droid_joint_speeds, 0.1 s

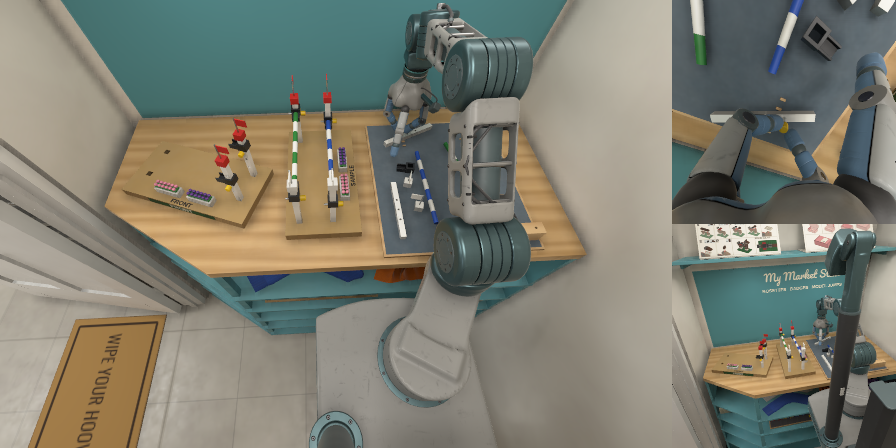R joints 30 -32 41 73 0 66 -68, 679 -69 62, 0 0 -100, 35 94 0, 9, tips 0 -15 157, 115 0 146, 0 13 158, -115 0 146. Torso joints 577. Base. Camera 7 159 673, 50 -3 -87, -5 -100 0

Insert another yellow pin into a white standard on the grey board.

[0.00, 0.01, 0.00, -0.01, 0.00, 0.01, -0.01, 1.00, 0.000, 0.000, 0.000, 0.000, 0.000, 0.000, 0.000, 0.000, 0.000, 0.000, 0.000, 0.000, 0.000, 0.000, 0.000, 0.00]
